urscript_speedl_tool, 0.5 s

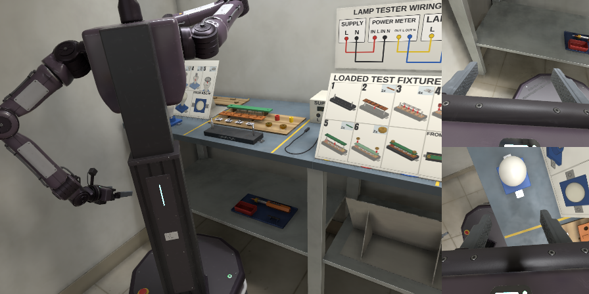R -267 348 1465, -16 97 19, 78 0 63, 73. L -523 695 1159, 42 47 77, 88 0 -48, 110. Base. Camera 1347, -5 42 91, 99 12 0

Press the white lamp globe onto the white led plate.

halt
